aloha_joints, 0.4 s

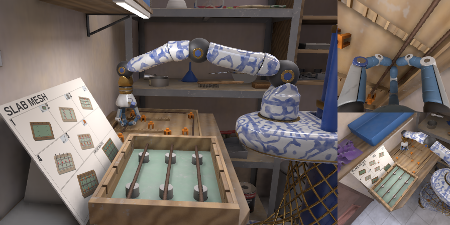R joints 3 69 -12 43 12 68 -11, 696 -86 17, 0 0 -100, 100 -1 0, 13, tips 0 -14 133, 13 7 133, -13 7 133. Torso joints 527. Base. Camera 448 1049 390, 5 -96 -26, -100 -5 1
[0.060, 1.210, -0.205, 0.748, 0.201, 1.194, -0.200, 0.09, 0.000, -0.014, 0.133, 0.013, 0.007, 0.133, -0.013, 0.007, 0.133, 0.527, 0.000, 0.000, 0.000]

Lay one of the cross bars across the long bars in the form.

[0.060, 1.211, -0.205, 0.748, 0.201, 1.194, -0.200, 0.03, 0.000, -0.016, 0.133, 0.005, 0.003, 0.133, -0.006, 0.003, 0.133, 0.527, 0.000, 0.000, 0.000]
